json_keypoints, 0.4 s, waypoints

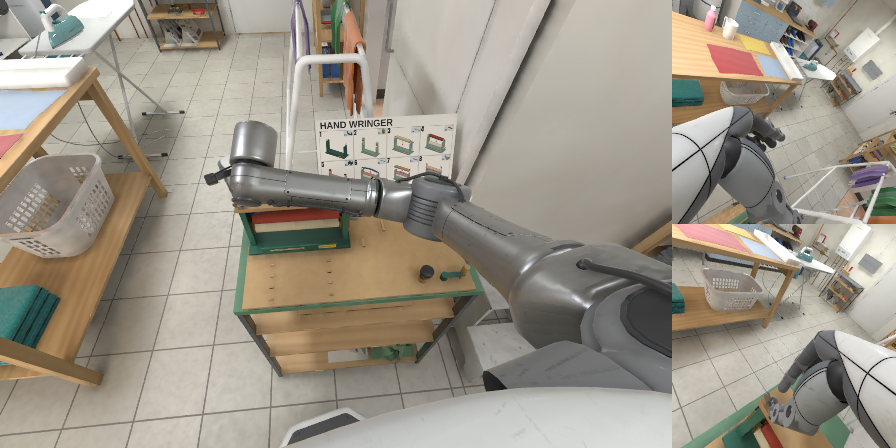R 678 60 221, -3 11 -99, 95 31 0, 8, tips 16 33 134, 17 68 135, 7 47 80, -11 44 71. L 591 239 644, 61 -69 -39, -58 -72 37, 104, tips 9 10 133, 25 -112 135, 6 -113 135, -11 -113 131. Base. Head -17 52. Camera 128 -20 755, 59 -18 -79, -29 -96 0
{"right": {"points": [681.5, 47.6, 340.4, 664.6, 55.9, 221.1, 691.1, 64.6, 221.2], "thumb": [15.7, 33.4, 134.4], "index": [16.6, 67.9, 135.2], "middle": [6.7, 47.1, 79.9], "ring": [-10.7, 43.5, 71.1]}, "left": {"points": [517.8, 322.3, 690.5, 554.7, 194.7, 666.5, 626.8, 284.1, 620.6], "thumb": [8.8, 9.9, 133.1], "index": [24.9, -112.5, 134.8], "middle": [6.5, -112.5, 135.3], "ring": [-11.4, -113.3, 131.3]}, "base": [0.0, 0.0, 0.000], "head": [-0.299, 0.902]}

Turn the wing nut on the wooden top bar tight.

{"right": {"points": [678.8, 60.2, 345.2, 667.9, 52.2, 225.1, 688.7, 70.9, 225.2], "thumb": [15.7, 33.8, 134.3], "index": [16.4, 67.8, 135.1], "middle": [6.6, 47.3, 79.7], "ring": [-10.7, 43.7, 70.7]}, "left": {"points": [517.7, 322.3, 690.5, 554.6, 194.7, 666.4, 626.8, 284.2, 620.7]}}
